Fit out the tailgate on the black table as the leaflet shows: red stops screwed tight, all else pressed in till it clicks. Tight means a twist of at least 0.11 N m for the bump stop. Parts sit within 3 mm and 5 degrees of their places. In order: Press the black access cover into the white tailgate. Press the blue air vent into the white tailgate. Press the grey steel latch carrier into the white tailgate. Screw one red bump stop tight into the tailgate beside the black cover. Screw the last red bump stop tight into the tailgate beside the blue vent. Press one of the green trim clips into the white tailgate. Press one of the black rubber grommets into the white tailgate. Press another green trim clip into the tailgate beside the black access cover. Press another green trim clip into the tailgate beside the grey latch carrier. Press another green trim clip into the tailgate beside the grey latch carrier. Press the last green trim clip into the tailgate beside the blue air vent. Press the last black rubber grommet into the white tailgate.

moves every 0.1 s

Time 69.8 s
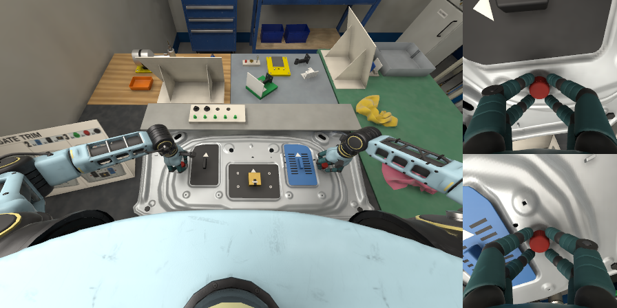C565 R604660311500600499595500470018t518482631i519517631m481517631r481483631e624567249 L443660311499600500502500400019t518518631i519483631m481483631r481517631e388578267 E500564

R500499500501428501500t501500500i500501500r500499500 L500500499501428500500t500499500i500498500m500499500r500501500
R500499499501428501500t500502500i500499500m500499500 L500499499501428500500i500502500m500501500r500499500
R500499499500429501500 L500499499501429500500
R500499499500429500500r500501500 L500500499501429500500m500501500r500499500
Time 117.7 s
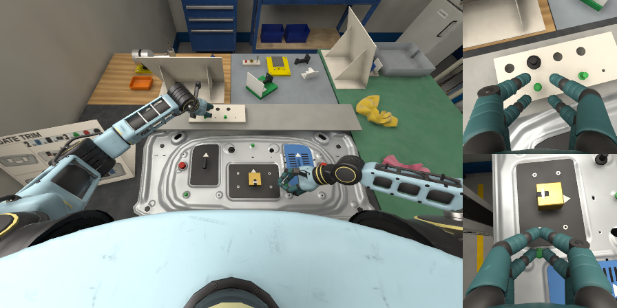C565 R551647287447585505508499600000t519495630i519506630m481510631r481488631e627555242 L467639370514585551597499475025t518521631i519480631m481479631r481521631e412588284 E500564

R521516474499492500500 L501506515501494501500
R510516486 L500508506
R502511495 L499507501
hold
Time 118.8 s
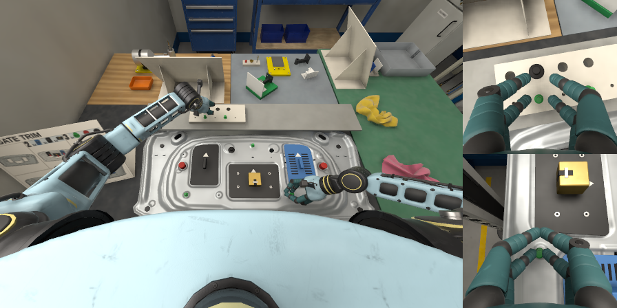C565 R558653279447585499499500600000t519495630i519506630m481510631r481488631e627553241 L468642375509585552598500482025t518521631i519480631m481479631r481521631e416588286 E500564

hold
hold
L499500498t500496500i500503500m500504500r500496500
R498501500 L499502498t500497499i500505498m500504499r500496499
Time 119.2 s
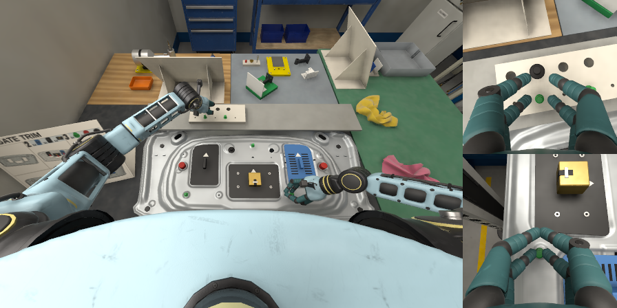C565 R558653279447585499499500600000t519495630i519506630m481510631r481488631e627554241 L468642375509585552598500482022t518519631i519481631m481481631r481519631e416588286 E500564

R498502501 L499504497500501499500t500497500i500503500m500503500r500497500
R498504501 L499506498t500498499i500504499m500503499r500497499
R499505500 L499507498t500499501i500500501m500501501r500499501
R499506499 L499507499t500498499i500503499m500503499r500496499
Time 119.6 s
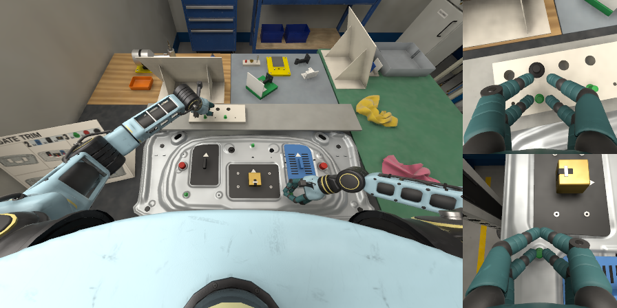C565 R558655279447585499499500600000t519495630i519506630m481510631r481488631e627555242 L468644375511585552598500481017t518517631i519484631m481483631r481516631e416589285 E500564

R499507499 L499507499t500501501i500499501m500499501r500501501
R499507499 L499507499t500501500
R499507499 L499507498t500501501m500499501r500502501
R500506499 L499505498
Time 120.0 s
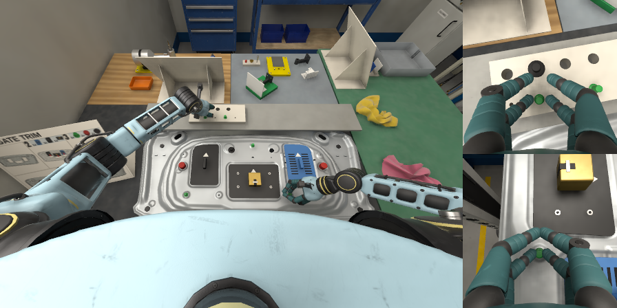C565 R557657279447585499499500600000t519495630i519506630m481510631r481488631e627557242 L468647375511585552598500481018t518517631i519483631m481483631r481517631e416589285 E500564

R500506499 L499503499
R499505499 L499502499
R499504499
hold
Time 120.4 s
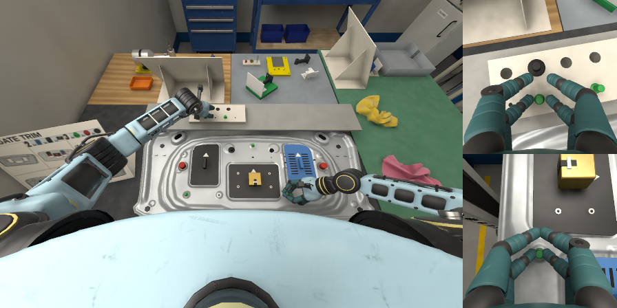C565 R558658280447585499499500600000t519495630i519506630m481510631r481488631e627558242 L468648375511585552598500481018t518517631i519483631m481483631r481517631e417590285 E500564

hold
R499500499 L500499500t500495500i500505500m500505500r500495500
R499497499t500502499i500494497m500491496r500510496 Lt500494500i500506500
R498488500t500493500i500505499m500501498r500500498 Lt500494500i500506500m500505500r500495500
R496479503t500486501i500513501m500509500r500493500 Lt500494500i500506500m500506500r500495500
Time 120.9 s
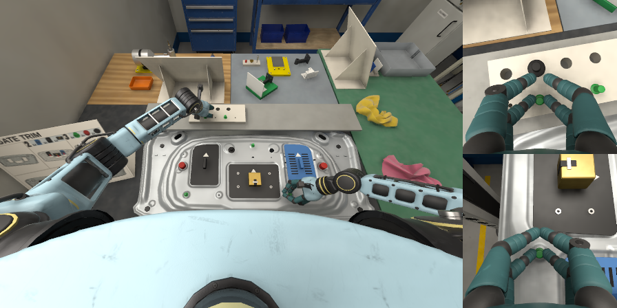C565 R558657279447585499499500600000t519493630i519507630m481511631r481487631e627558242 L468648375510585552598500481008t518512631i519488631m481487631r481513631e417590285 E500564

R488475514501503500500t500487501i500514501m500510500r500492500 Lt500494500i500506500m500501500r500499500
R480478525500507500500r500492500 L499499499t500494500i500506500
R472484536500510500500r500496500 Lt500498499i500503499m500505498r500495498
R469488541500511500500 L499498500t500497497i500506496m500510496r500490496
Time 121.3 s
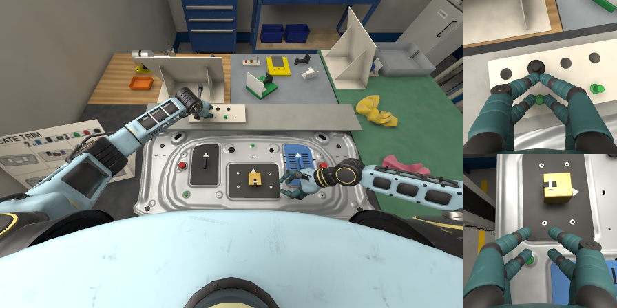C565 R552650287447585502505500600023t519480631i519520631m481520631r481480631e627558244 L468647375510585552598500481000t518506632i519493632m481487632r481513632e417590285 E500564

R468491544501512500500t500499500 L500491499t500494496i500511494m500515494r500486494
R468493544501512500500 L500483498t500493497i500512494m500515494r500485494
R468493544501512500500e484535525 L501475492501502500500t500493497m500515494
R467493543501512500500 L502472483500505500500i500510495
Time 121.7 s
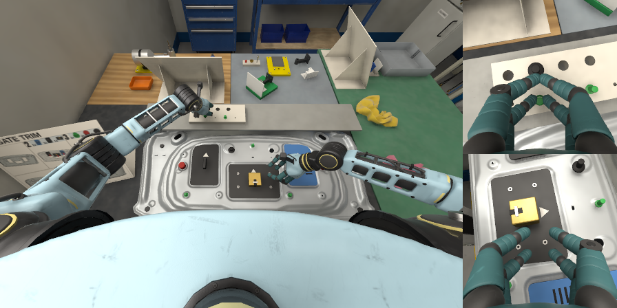C565 R542648301448585509518500598025t519479631i519521631m481521631r481479631e623570249 L468643375511584552598500481000t518506630i519494630m481489631r481511631e415589285 E500564

R467493543501512500500 L506478466500512500500
R467494543501512500500 L509487451500518500500
R467494543501512500500 L512497440500522500500
R467493543501512500500 L513502436499524500500
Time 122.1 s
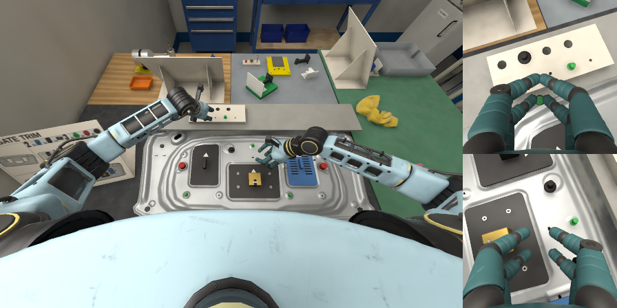C565 R531646316450585516531500595025t519479631i519521631m481521631r481479631e615581259 L471637361519584551593500465000t518506630i519494630m481489631r481511631e406588279 E500564

R468493543501512500500 L513506435499524500500
R468493543501512500500 L514508435499525500500
R468494543501512500500 L514509435499524500500
R468494544501512500500 L514509435499524500500
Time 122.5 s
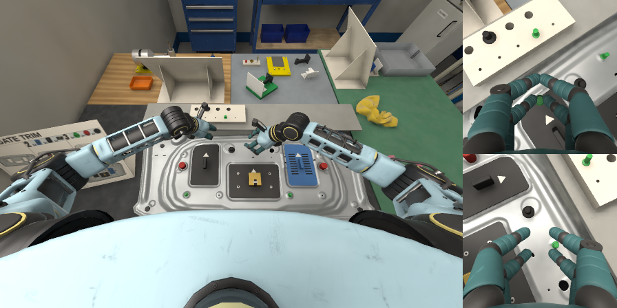C565 R520644331452585523544501590025t519479631i519521631m481521631r481479631e604589269 L476639340532584544580501440000t518506630i519494630m481489631r481511631e397587271 E500564

R468494544501512500500 L514509435499524500500
R468494543501512500500 L514509435499525500500
R468494543501512500500e458503530 L515509435499525500500
R468494543501512500500e457500530 L515510435499525500500
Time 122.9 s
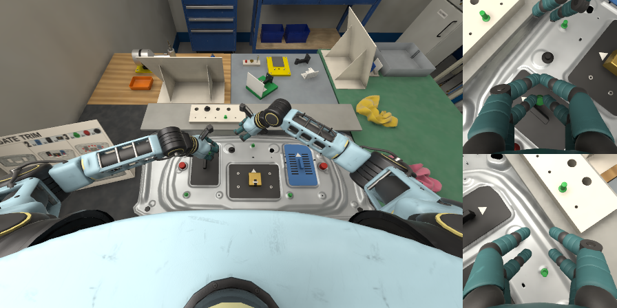C565 R510642347456585529556501583025t519479631i519521631m481521631r481479631e591593279 L481642319542584533561501421000t518506630i519494630m481489631r481511631e391585265 E500564

R469494543501512500500 L515509435499524499500
R469494543501512500500 L515510435499524499500
R469494543501512500500 L515509436499525499500
R469494543502512499500 L515510437499524500500
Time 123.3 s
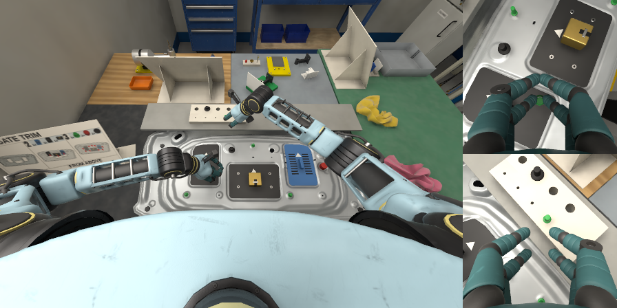C565 R499640362460585535567501575025t519479631i519521631m481521631r481479631e575591288 L486645298550584520537501407000t518506630i519494630m481489631r481511631e389585260 E500564

R473497538502511499500 L513511443499522500500
R478500531502509500500 L512514451499518500500
R486505519501506500500 L508516468500512500500
R494509509 L505516482
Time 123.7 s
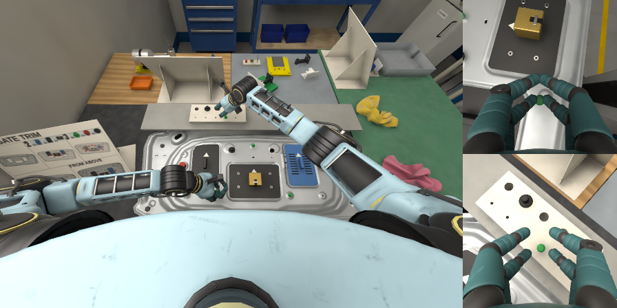C565 R491639373464585539574500567025t519479631i519521631m481521631r481479631e560587293 L490649282553584510518500402000t518506630i519494630m481489631r481511631e390587258 E500564

R499508503 L502512493
R502505500
hold
hold
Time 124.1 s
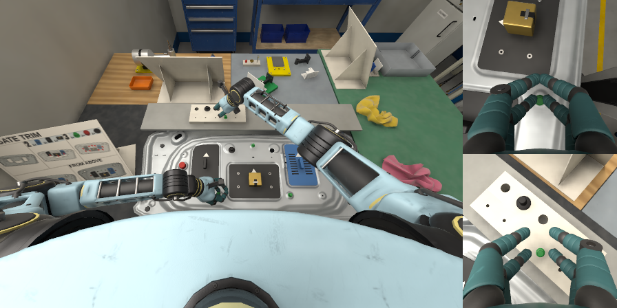C565 R490642374465585540575500566025t519479631i519521631m481521631r481479631e558587293 L491653279553584508514500401000t518506630i519494630m481489631r481511631e390588257 E500564

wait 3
L502500499
R502499498 L503500500
hold
hold
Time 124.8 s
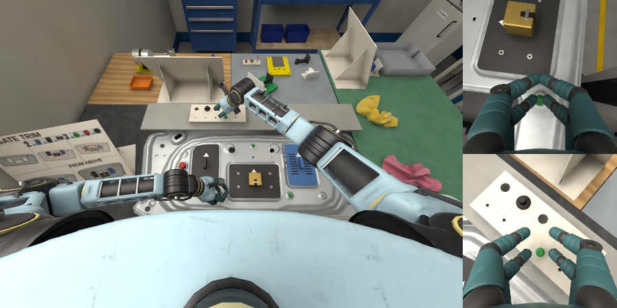C565 R490642374465585540575500566025t519479631i519521631m481521631r481479631e558587293 L491653280553584508514500401000t518506630i519494630m481489631r481511631e390588257 E500564

R502500499
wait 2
Rt500504500i500496500m500496500r500504500
R501501498t500504499i500495499m500495499r500505499 L501501498
R501503498t500503500i500497500m500496500r500503500 L501502497
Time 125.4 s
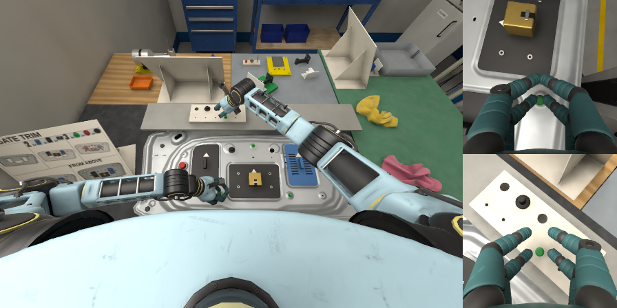C565 R490642374465585540575500566020t519482631i519518631m481519631r481482631e559587293 L491653280553584508514500401000t518506630i519494630m481489631r481511631e390588257 E500564

R500505498t500503499i500496499m500495499r500504499 L501504497
R500506498t500499500i500501500m500501500r500499500 L501506498
R500506499t500500501i500500501m500501500r500500501 L501507499
R501506499t500499501i500501501r500499501 L501507499
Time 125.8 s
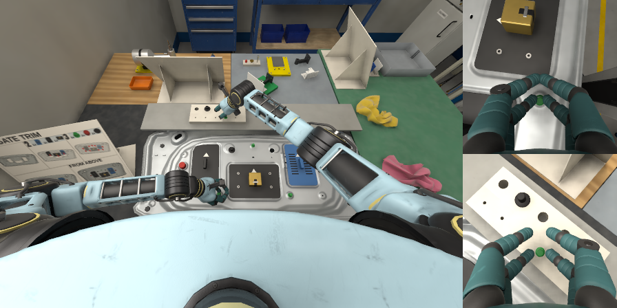C565 R490644374465585540575500566018t519483631i519517631m481517631r481483631e558588293 L491655279553584508514500401000t518506630i519494630m481489631r481511631e391589257 E500564

R501506499 L501506499
R501507499 L501507499
R501505498 L501507499
R501503498 L500507498
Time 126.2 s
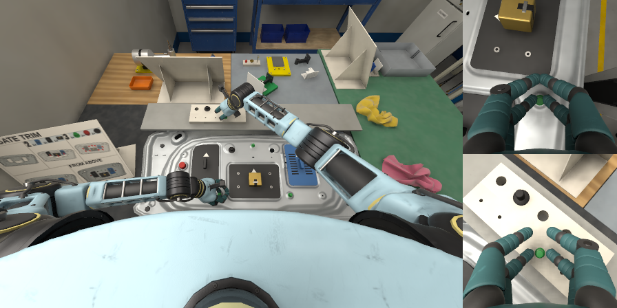C565 R490647374465585540575500566018t519483632i519517631m481517631r481483631e557588293 L492657279553584508514500401000t518506630i519494630m481489631r481511631e391590257 E500564

R501502499 L500505498
R501501499
hold
hold
R501499499501500501500t500506500i500494500m500496501r500506500 L501500499t500494497m500514494
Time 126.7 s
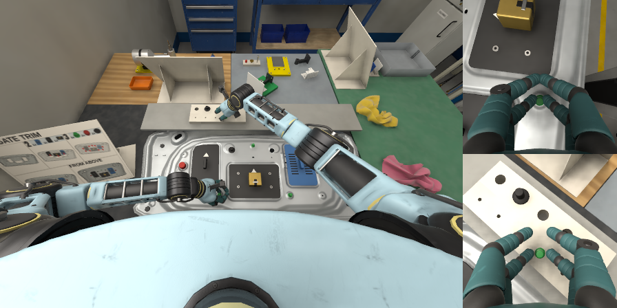C565 R490647374465585540575500566018t519483632i519517631m481517631r481483631e556588292 L491658279553584508514500401000t518506630i519494630m481489631r481511631e391590257 E500564

L501498499t500500499i500503497m500507496r500493496
Rt500506499i500494499m500495500 Lt500510501i500491500m500496499r500504499
R500498498t500506500i500494500m500494500r500506500 Lt500516501i500484501m500490500r500510500
Rt500506500i500494500m500496500r500501500 L500499499500501500500m500489500r500511500
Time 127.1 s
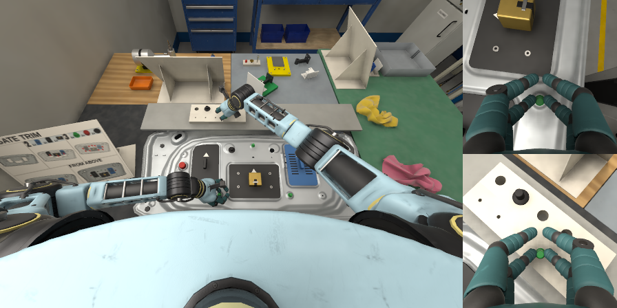C565 R490647374464584541575500566004t519490631i519511631m481513632r481488632e557589292 L492658279553584508514500401010t518514631i519488630m481485631r481514631e391590257 E500564

Rt500505500i500495500m500499499 L500498498
Rt500501499i500498499m500496498r500504498 L500490499m500496500r500504500
R501498499t500503498i500495497m500491496r500510496 L500482501500499500500
R501491499t500506496i500490494m500486494r500514494 L499477513500495500500
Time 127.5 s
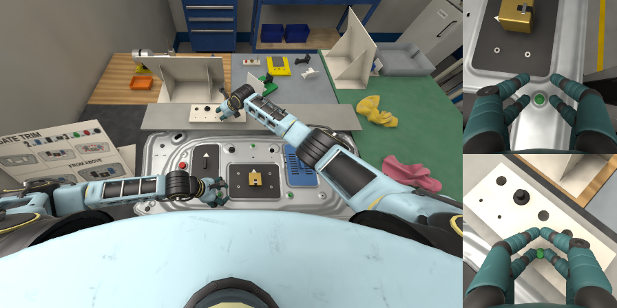C565 R490647374464584541575500566000t519493631i519507631m481512631r481488632e557589292 L491655279553584508514500401027t518522631i519478631m481478631r481522631e391589257 E500564

R502483498t500508496i500488494m500484493r500516493 L496478525500491499500
R506474494m500485494e517495503 L494483537500487499500
R514472487 L492488543500486499500
R527478475 L492492546501484499500
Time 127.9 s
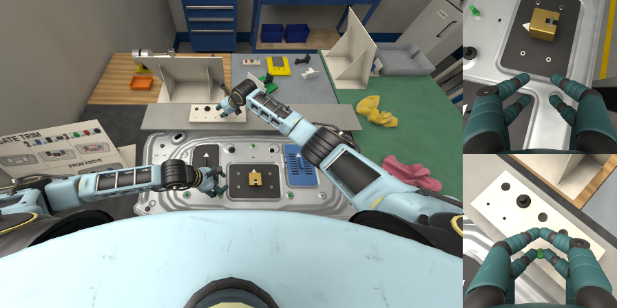C565 R492640373464584541575500566000t519494630i519506630m481512631r481489631e562588293 L489649290553584514526500403028t518522631i519478631m481478631r481522631e390586259 E500564

R540488464500499500500 L492493547501484499500
R549497456499498500500 L492494547501484499500
R552501452499497500500 L492494546501484499500
R552504451499497500500 L492494547501484499500
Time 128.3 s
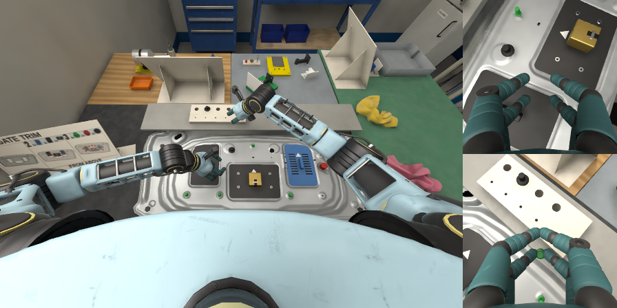C565 R506637360464584541574499567000t519494630i519506630m481512631r481489631e581592285 L486647306550583523543499410028t518522631i519478631m481478631r481522631e390586262 E500564

R552506452499497500500 L491493547501484499500
R552507452499497500500e556492461 L491494547501484499500
R552507452499497500500e554485460 L491494547501483499500
R552507452 L491494548502483500500
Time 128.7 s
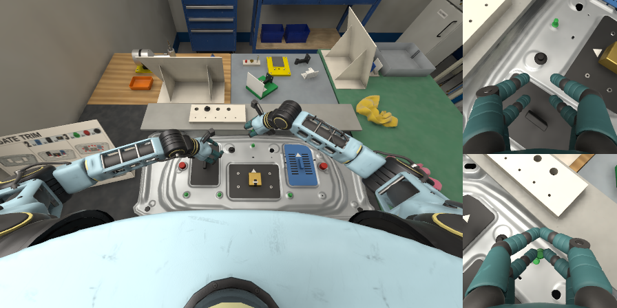C565 R521639347463584540572499569000t519494630i519506630m481512631r481489631e601591272 L483645320547583531557499418028t518522631i519478631m481478631r481522631e393587265 E500564

R551506452499497500500 L491494547502483500500
R551506452 L491494547502484500500
R551507451499497500500 L491493547501484499500
R551507452 L491493547501484499500
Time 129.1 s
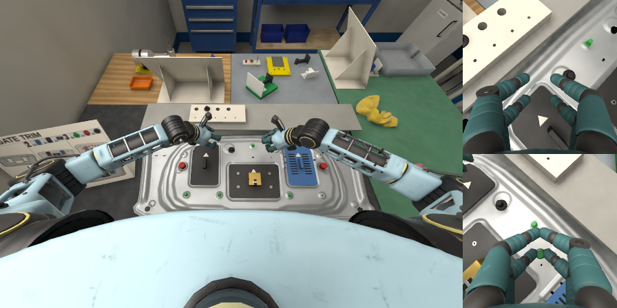C565 R540641329461584539570500571000t519494630i519506630m481512631r481489631e616581257 L479643339540582542573499432028t518522631i519478631m481478631r481522631e397588270 E500564

R551507452499497500500 L490493547501484499500
R551506452 L490494547502484500500
R552506452499497500500 L490494547502484500500
R552506452499497500500 L490494547502483500500
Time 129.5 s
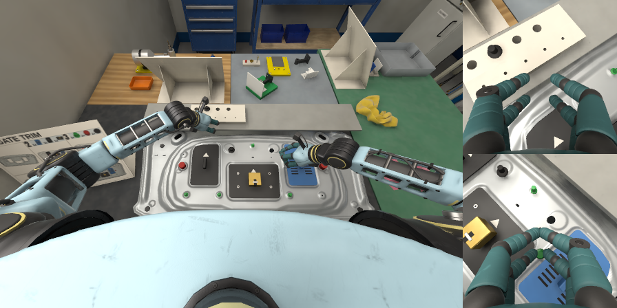C565 R557643314460584537568500573000t519494630i519506630m481512631r481489631e626561245 L476641356532581549584499446028t518522631i519478631m481478631r481522631e403589276 E500564

R551506452 L490494546502483500500
R548506454500498500500 L491494544502484500500
R545506456500498500500 L492494542502486500500
R543505463500499499500e491451518 L493495535502488500500
